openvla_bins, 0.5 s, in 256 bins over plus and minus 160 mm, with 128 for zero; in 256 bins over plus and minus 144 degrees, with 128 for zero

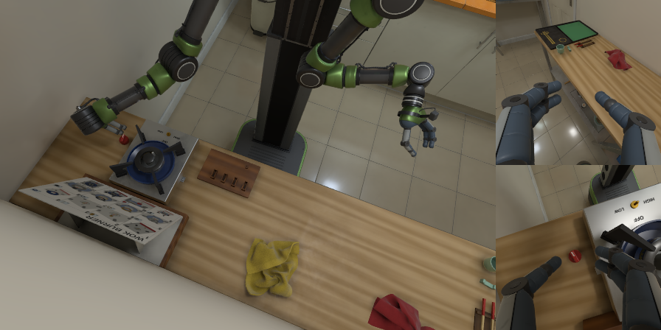R -520 -159 1174, 18 9 98, 82 53 -20, 50, tips 0 -34 145, 12 33 147, -12 32 147. L 582 -58 1009, 40 88 27, -86 46 -23, 50, tips 0 34 145, 12 -33 147, -12 -33 147. Base. Camera 1190, 4 -39 -92

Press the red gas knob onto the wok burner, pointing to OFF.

120 138 159 122 127 144 101 128 128 128 128 128 128 128 128 128 128 128 128 128 128 128 101 128 128 128 128 128 128 128 128 128 128 128 128
